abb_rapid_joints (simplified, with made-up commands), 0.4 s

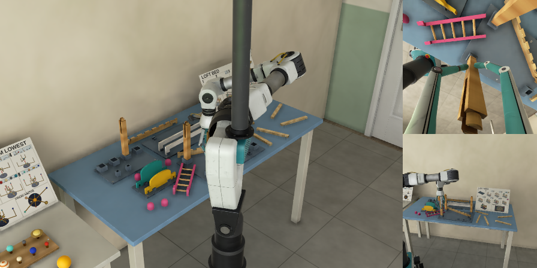R joints 71 120 -93 125 -92 68 -56, 188 -487 123, -2 3 -100, -49 -87 -1, 19, tips 0 -10 201, 15 10 201, -16 10 201. Torso joints 378. Base. Camera -216 1224 1296, 21 -83 -52, -97 -25 0
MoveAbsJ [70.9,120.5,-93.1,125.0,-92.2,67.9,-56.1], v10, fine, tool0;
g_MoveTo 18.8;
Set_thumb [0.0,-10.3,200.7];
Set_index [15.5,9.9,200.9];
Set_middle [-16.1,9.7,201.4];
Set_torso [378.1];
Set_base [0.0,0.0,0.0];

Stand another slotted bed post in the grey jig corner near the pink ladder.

MoveAbsJ [70.4,119.6,-94.6,124.6,-93.4,66.1,-55.5], v30, fine, tool0;
g_MoveTo 4.3;
Set_thumb [0.0,-4.5,199.0];
Set_index [-2.7,4.3,194.9];
Set_middle [3.0,3.7,195.7];
Set_base [-0.2,0.0,0.0];
